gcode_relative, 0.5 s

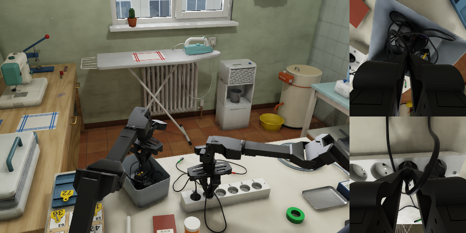R 393 -21 56, -1 -1 -100, 7 100 -1, 13. L 522 182 135, 0 1 -100, 83 56 0, 0. Camera -299 346 789, 83 -28 -48, -32 -95 1

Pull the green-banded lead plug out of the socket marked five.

T1 G91 G1 X0.0 Y0.0 Z0.0 A0.0 B0.0 C0.0 S2.8
T2 G91 G1 X17.4 Y-13.2 Z-31.2 A-2.9 B-0.3 C58.5 S0.0
